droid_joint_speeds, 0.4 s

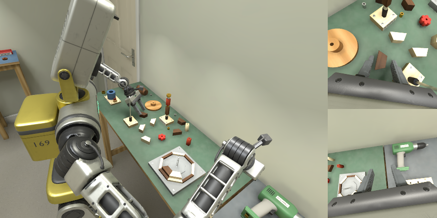R joints 56 55 -28 98 -110 85 4, 550 -316 265, 57 24 -79, 39 -92 0, 46. L joints 61 97 -95 119 -86 26 -29, 354 355 44, 44 -37 -82, -64 -77 0, 46. Torso joints 460. Base. Camera 134 -601 780, 29 75 -59, 95 -32 7

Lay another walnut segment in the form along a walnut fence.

[0.00, 0.00, 0.00, 0.00, 0.00, 0.00, 0.00, 0.58, -0.03, -0.08, -0.02, -0.05, -0.06, -0.05, 0.05, 0.58, 0.000, 0.000, 0.000, 0.000]
